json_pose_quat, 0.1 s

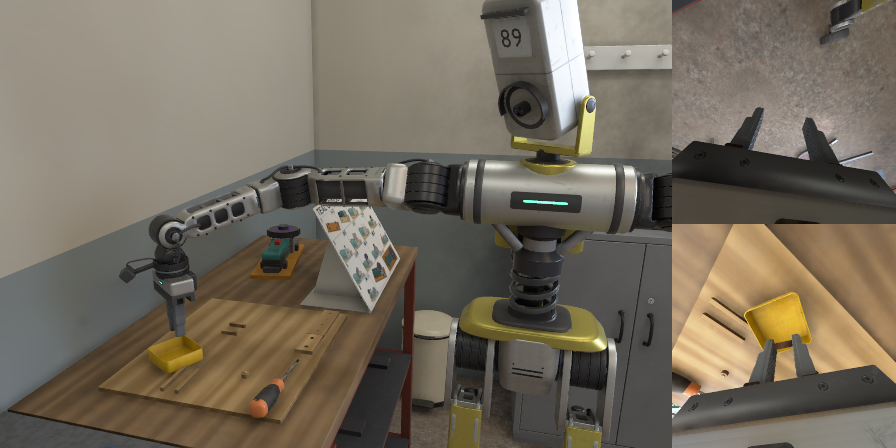R 265 -697 79, 0 0 -100, -56 -83 0, 23. L 403 289 153, 0 0 -100, -88 48 0, 55. Base. Camera 1110 -44 584, -91 -32 -27, -33 94 -1
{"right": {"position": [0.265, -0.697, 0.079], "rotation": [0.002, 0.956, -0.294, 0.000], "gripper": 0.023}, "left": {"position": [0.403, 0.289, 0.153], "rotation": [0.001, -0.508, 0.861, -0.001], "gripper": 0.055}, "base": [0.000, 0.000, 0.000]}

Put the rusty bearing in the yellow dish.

{"right": {"position": [0.271, -0.693, 0.057], "gripper": 0.000}}
